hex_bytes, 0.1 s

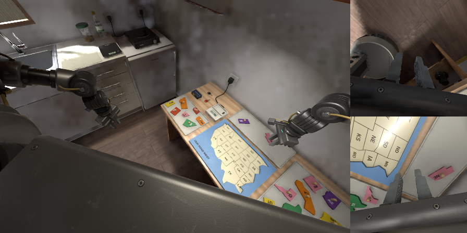R 510 584 233, 0 100 0, 30 0 96, 24. L -340 585 337, 0 100 0, 39 0 92, 24. Base. Camera 728, 0 83 56, 100 0 0

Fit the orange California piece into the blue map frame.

800800800800800800C74800800800800800800C7B956800801
